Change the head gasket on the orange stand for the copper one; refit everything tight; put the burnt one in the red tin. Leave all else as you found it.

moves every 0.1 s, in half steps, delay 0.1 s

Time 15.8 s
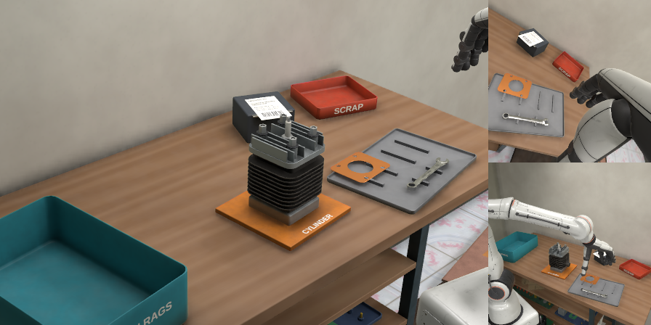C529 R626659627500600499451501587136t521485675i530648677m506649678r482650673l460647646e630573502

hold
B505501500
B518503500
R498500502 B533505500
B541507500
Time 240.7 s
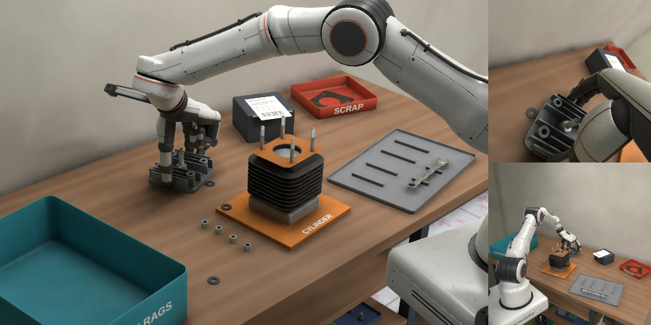C529 R472716633500600499540500592106t522502677i533630678m509630678r486558582l470558574e549610559

R506464497r499502498l500501498
R509450494500502500500
R517436491500504500500
R522426486500504500500r500502499
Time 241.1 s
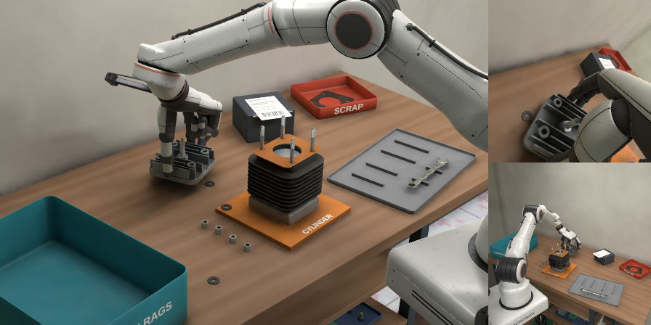C529 R473707632500600500541500591106t522502677i533630678m509630678r486560580l469559572e552604558

R528414483500506500500
R535408480500508500500
R541400477500510500500
R543400477500510498500
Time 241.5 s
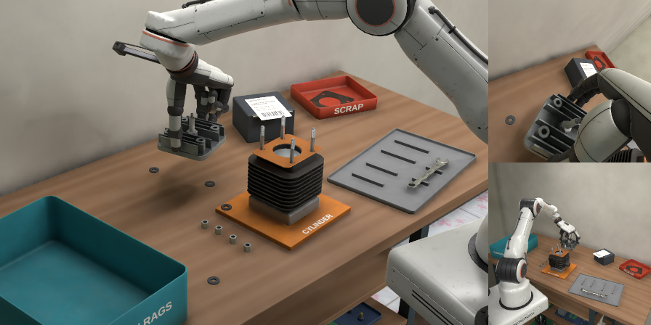C529 R479691628499600500545500589106t522502677i534630678m509630678r486561579l469559572e557595555

R542400475500510498500
R544410472498510498500
R550420469498510498500
R557434466500510498500
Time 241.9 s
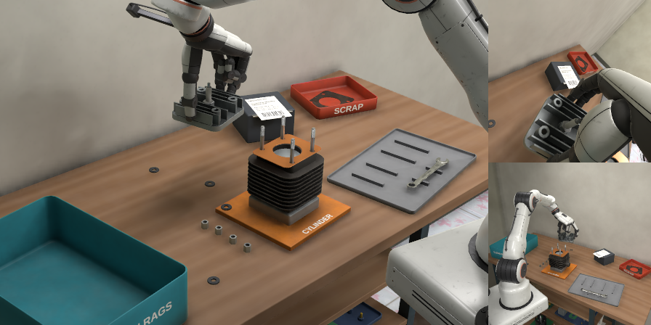C529 R488671623499600500552500586106t522502677i533630678m509630678r486561579l469559572e566584550

R561448463500510498500
R568464458500510498500
R574478455498510498500
R578490454498510498500
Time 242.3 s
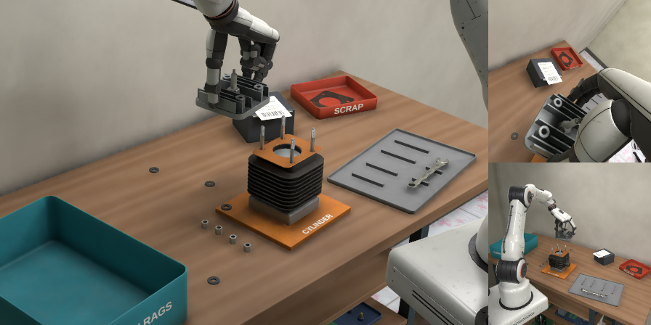C529 R503662613499600500559500581106t522502677i534630678m509630678r486561579l469559572e581573543

R579494454500510498500
R574498455500510498500
R568500458497510496500
R555504466497508496500
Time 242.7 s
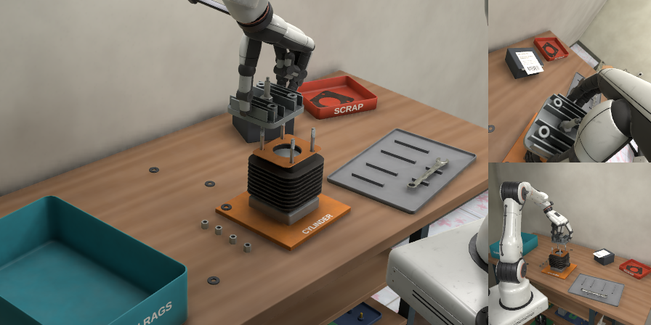C529 R519662604499600500564500577106t522502677i533630678m509630678r486561579l469559572e593567537

R546506472
R533506480500504498500
R520504488
R511504494
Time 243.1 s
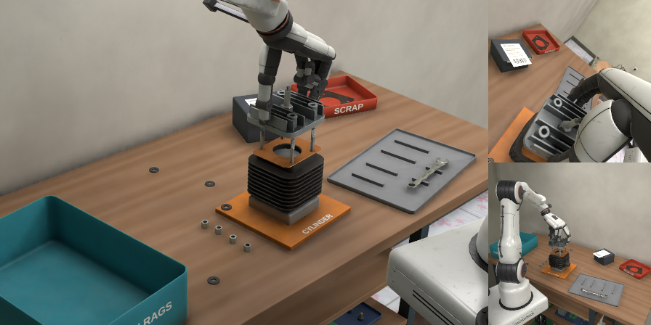C529 R526664599500600501567500575106t522502677i533630678m509630678r486561579l469559572e598565534

R506502499
hold
hold
hold
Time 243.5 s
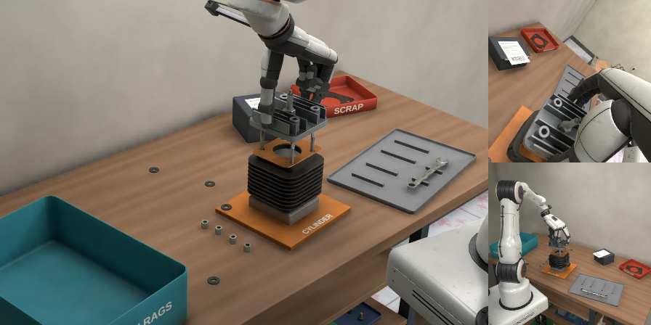C529 R526665599500600500567500575106t522502677i533630678m509630678r486561579l469559572e598565534

R502496500
R502498500
R504498499500502500500
R506500499
R504500499
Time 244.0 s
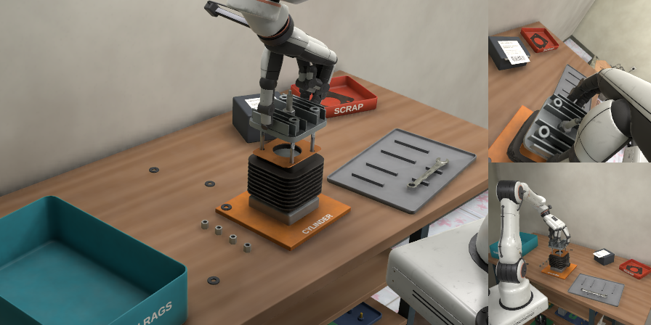C529 R526666599500600500567500574106t522502677i533630678m509630678r486561579l469559572e597565535

R504502499
R504502499
R504504501
R502502502
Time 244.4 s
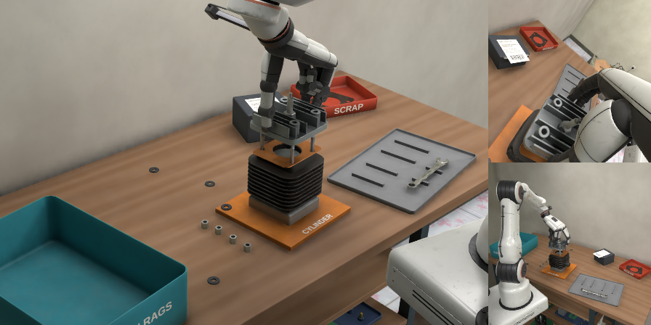C529 R526667599500600500567500574106t522502677i534630678m509630678r486561579l469559572e597565535

R502500500
hold
hold
hold
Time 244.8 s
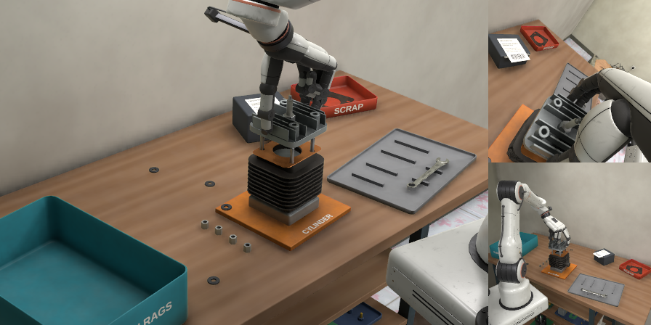C529 R526668599500600500567500574106t522502677i533629678m509630678r486561579l469559572e597566535

R504500499
R504508499
R504516499
R502522500
R502524500
